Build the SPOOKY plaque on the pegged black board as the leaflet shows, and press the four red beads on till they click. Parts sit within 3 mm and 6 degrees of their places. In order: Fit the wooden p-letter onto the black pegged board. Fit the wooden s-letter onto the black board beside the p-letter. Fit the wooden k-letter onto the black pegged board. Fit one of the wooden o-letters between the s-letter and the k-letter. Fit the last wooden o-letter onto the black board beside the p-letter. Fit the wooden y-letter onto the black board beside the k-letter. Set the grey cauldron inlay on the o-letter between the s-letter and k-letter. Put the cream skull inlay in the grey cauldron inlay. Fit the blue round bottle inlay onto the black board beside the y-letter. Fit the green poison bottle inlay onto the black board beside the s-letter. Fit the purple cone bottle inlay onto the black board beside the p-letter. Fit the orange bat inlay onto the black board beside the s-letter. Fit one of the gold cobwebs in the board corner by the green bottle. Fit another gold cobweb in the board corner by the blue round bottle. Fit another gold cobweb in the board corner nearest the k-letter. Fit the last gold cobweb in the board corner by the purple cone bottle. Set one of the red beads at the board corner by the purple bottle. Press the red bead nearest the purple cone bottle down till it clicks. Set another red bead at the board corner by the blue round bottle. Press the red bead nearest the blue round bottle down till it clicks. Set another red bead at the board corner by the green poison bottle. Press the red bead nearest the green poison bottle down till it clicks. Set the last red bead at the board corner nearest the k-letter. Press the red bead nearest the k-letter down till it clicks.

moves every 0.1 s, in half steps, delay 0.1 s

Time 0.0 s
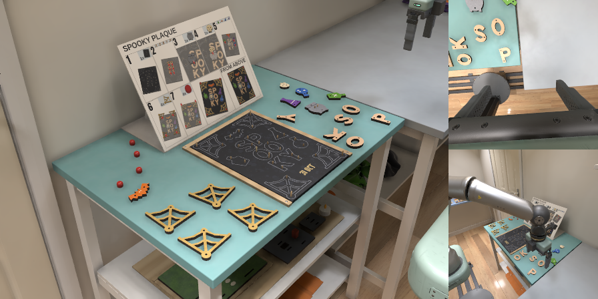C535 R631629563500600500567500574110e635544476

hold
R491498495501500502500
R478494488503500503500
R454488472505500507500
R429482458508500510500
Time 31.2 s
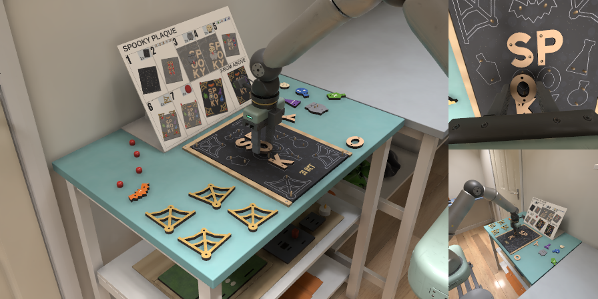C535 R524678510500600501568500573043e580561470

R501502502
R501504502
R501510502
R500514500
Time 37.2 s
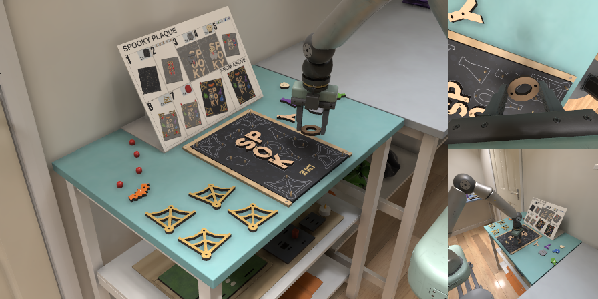C535 R554673521500600499593499463052e591552467

R414508492501572502500
R421516492500568500500
R439530493500550500500
R462536496501532502500
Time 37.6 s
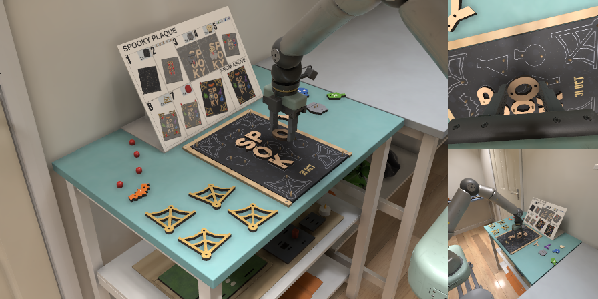C535 R535676519500600499561499421052e577559463

R483524501501516502500
hold
hold
hold
R500502500
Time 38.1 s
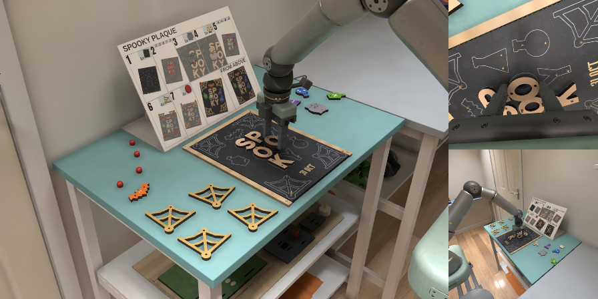C535 R532680519499600500553500415052e573563463

R499506498
R499510498
R502512499
R501512502
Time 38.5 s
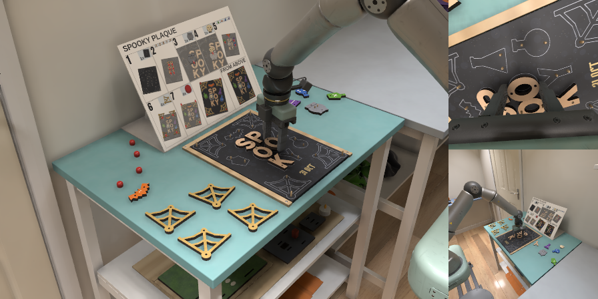C535 R532682519499600499553500415052e572564463

R500508500
R500504500
hold
hold
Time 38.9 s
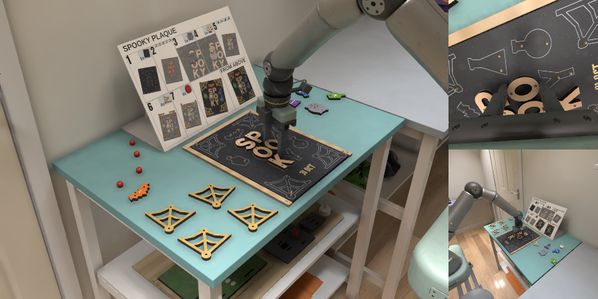C535 R532683519499600500553500415052e572565464

R500502500500500500510
hold
hold
hold
R500490500
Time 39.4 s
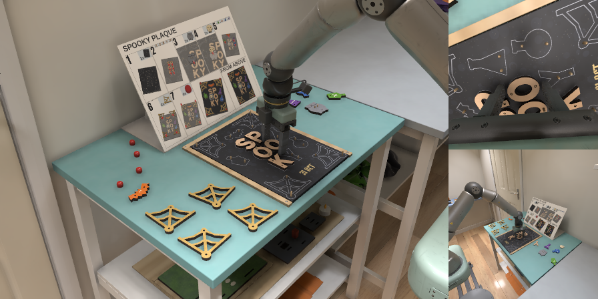C535 R532684519499600500553500415062e572565464

R500476500
R501466508500504500500
R505462522500512500500
R510468546500524500500
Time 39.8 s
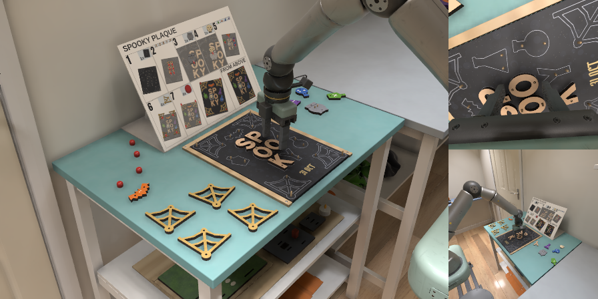C535 R532679520499600500552500414062e573563463

R515478574500536500500
R519488594499546498460
R522496599499550498460
R522502599502550499474
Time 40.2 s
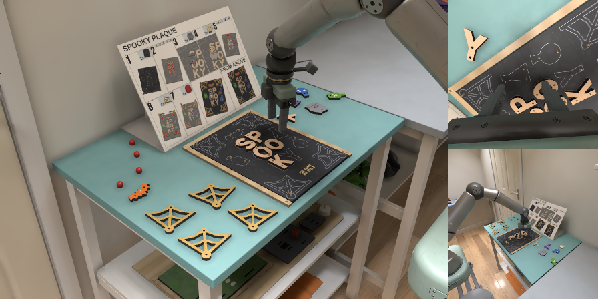C535 R535674535500600499528499404048e573567468

R521508597502550499500
R517512582500542500500
R512520556500528500500
R506518530503516501500
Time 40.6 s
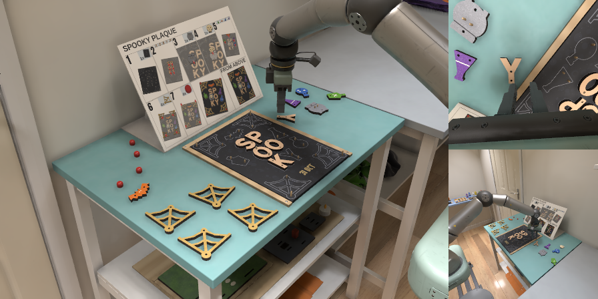C535 R540675555501600499491499400022e572579480

R503508512
hold
R500500500
hold
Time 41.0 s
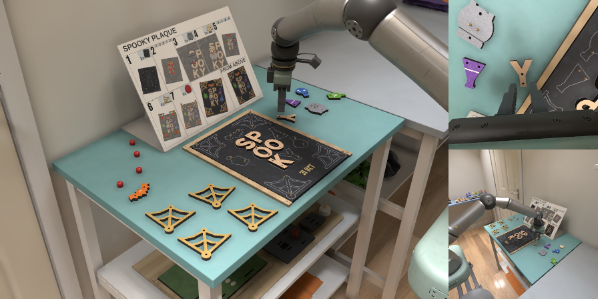C535 R541677559500600500484500401022e572582483

R500508500
R500520500
R500528500
R500532500
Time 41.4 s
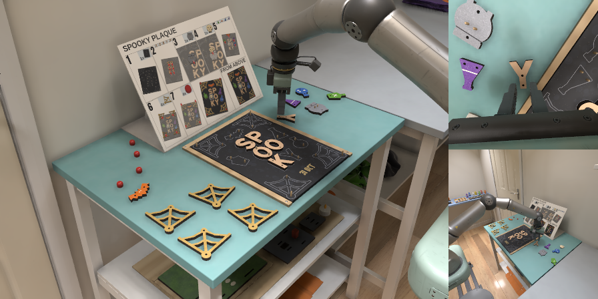C535 R541680559500600500484500401022e572583483

R500528500
R500520500
R500510500
hold
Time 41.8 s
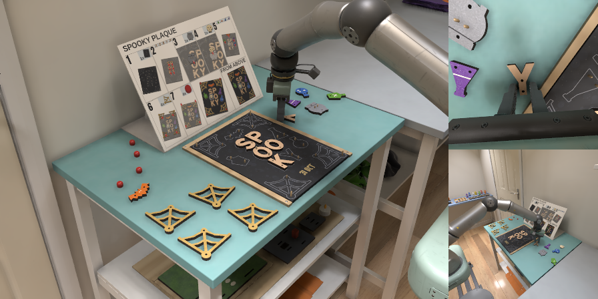C535 R541685559500600500484500401022e571586484

hold
R500500500500500500478
hold
hold
hold
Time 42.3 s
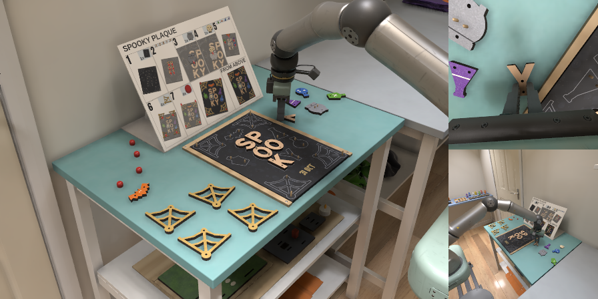C535 R541686559500600500484500401011e571586484

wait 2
R500484500
R500468500500498500500
R501456493500488500500
R501454482498476501500
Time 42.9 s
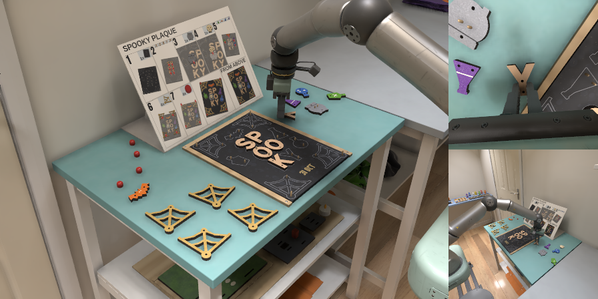C535 R541682559500600500485500401011e571584484

R503462466497456499500
R504476453499438498500
R504488446500428500500
R506496446500424500500
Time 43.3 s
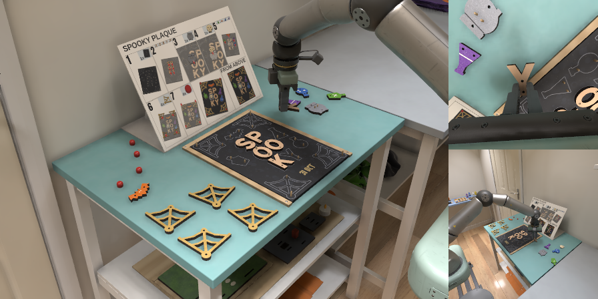C535 R541674552500600500517500402011e574574479

R506500446500424500500
R505500444500424500500
R505498444499422498500
R505500444499422498500
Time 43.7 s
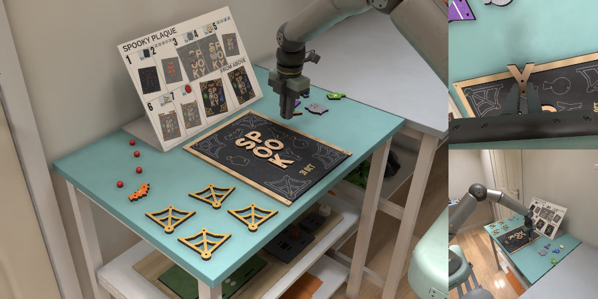C535 R542674540500600500569500428011e579565474

R505500444498424501500
R505500444498424501500
R505500444500424500500
R505500444500424500500
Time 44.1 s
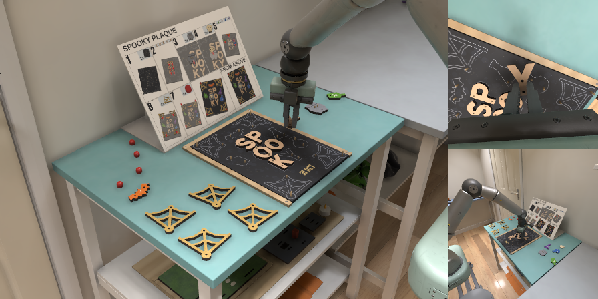C535 R544674527500600500598500480011e585558470

R506498446499422498500
R506500446499422498500
R506508446500426500500
R505516450500432500500
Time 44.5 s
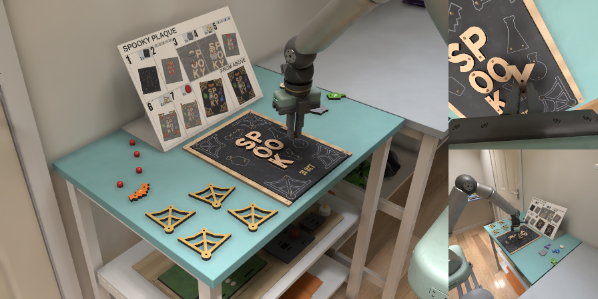C535 R545674515500600500592500539011e590552467

R504528462498450501500
R503536475498470501500
R502526488500486500500
hold
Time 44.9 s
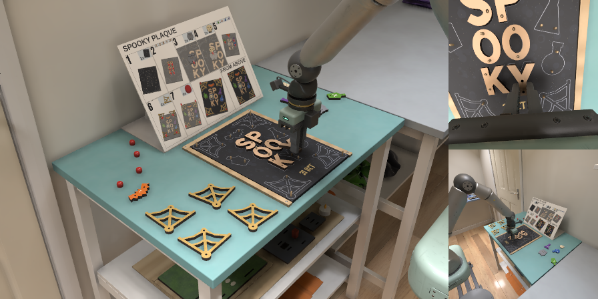C535 R546679506500600500570500572011e591552468

R500500500
R500500500500500500500
hold
R501502502
R501506502500498500500
R501510502
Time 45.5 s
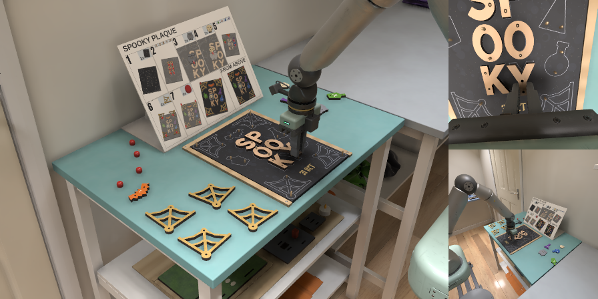C535 R546681506500600500568500573011e591553469

R500512500
R500512500
R500510500
hold
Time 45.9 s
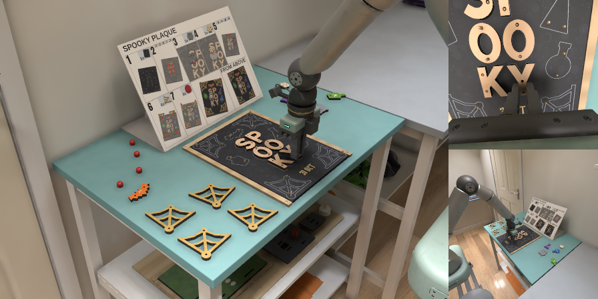C535 R546683506500600500568500574011e590554470

hold
R500502500500500500511
hold
hold
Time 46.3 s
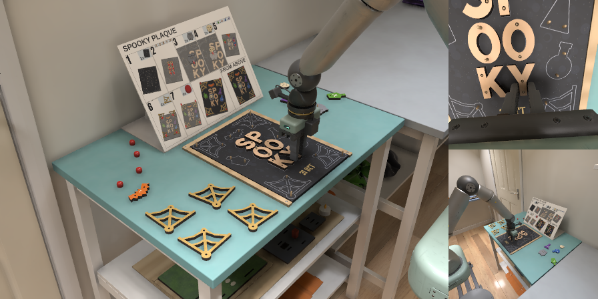C535 R546684506500600500568500574022e589554470

hold
R500492500
R500478500
R501466508
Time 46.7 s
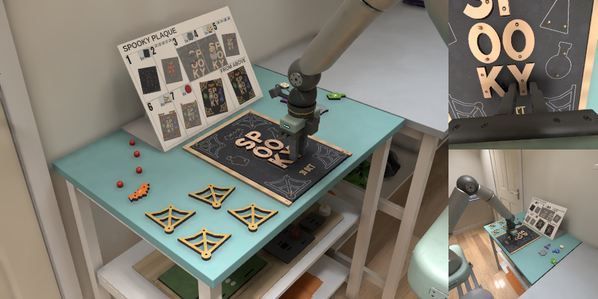C535 R546682506500600500568500574022e590554470

R507462523500498500500
R518466549499496498500
R530476577499494498500
R535488596500492500540
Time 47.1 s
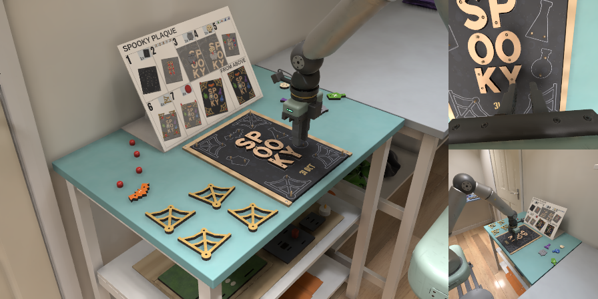C535 R549675514500600500566500575022e594551469

R539496605500490500540
R538500608500490500527
R538500608500490500500
R540500607500490500500
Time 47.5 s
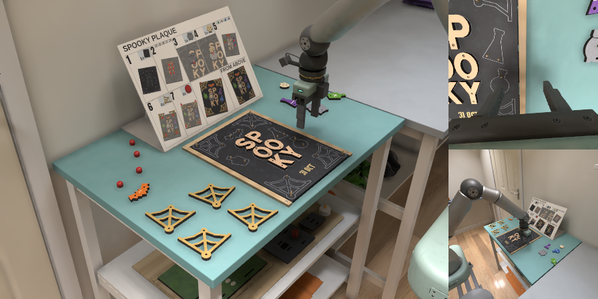C535 R557674537500600500560500580066e599556481

R540500607500490500500
R539504605503490501500
R538508601503490501500
R531512585500492500500
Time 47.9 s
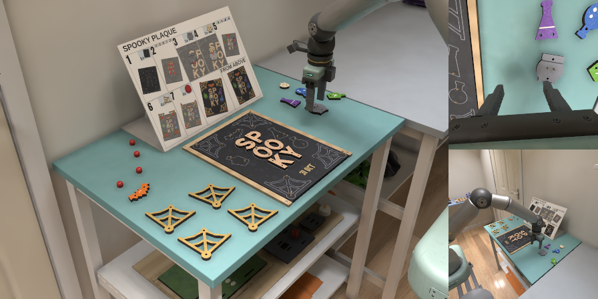C535 R566674561500600500554500584066e603566493

R520520559500494500500
R510518530
R505508511
hold
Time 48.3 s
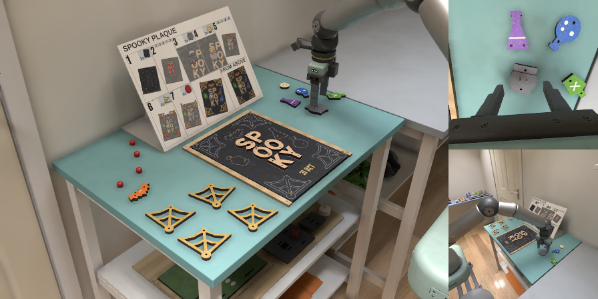C535 R570677572500600499551500586066e605575501

hold
hold
R497514499500504500500
R497526497500506500500
R497534497500504500500
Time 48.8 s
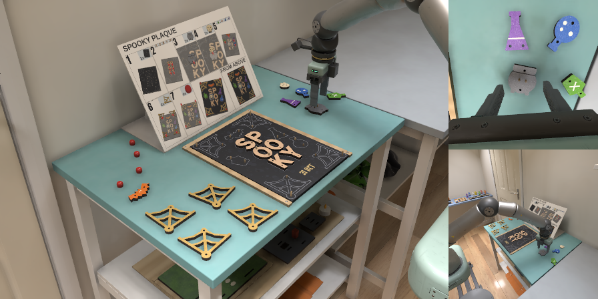C535 R570678572500600500552500586066e605576502

R500532500
R500524500500502500500
R500514500
hold
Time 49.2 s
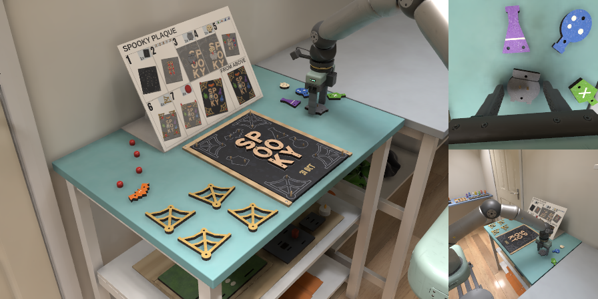C535 R569685572500600500554500584066e604579503

hold
R502500499500500500480
hold
hold
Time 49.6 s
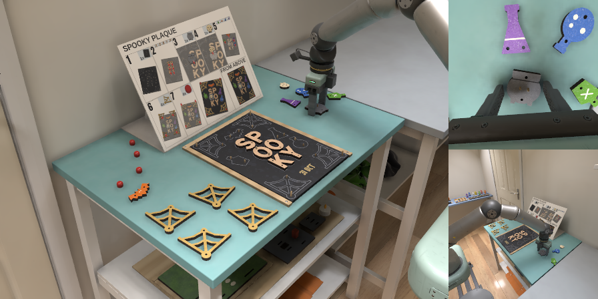C535 R569686572500600500554500584055e604579503

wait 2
R498498501500500500504
hold
R500500500
hold
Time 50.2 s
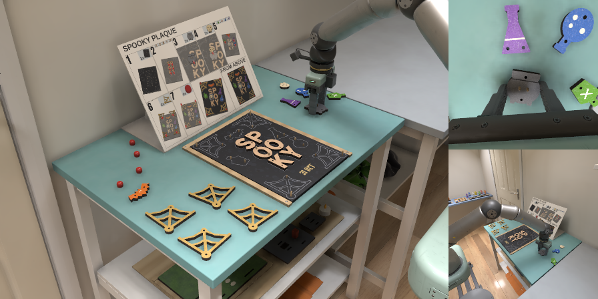C535 R569686572500600500554500584054e604579503

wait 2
R500484500
R499468498
R489456485
R476454469500498500500
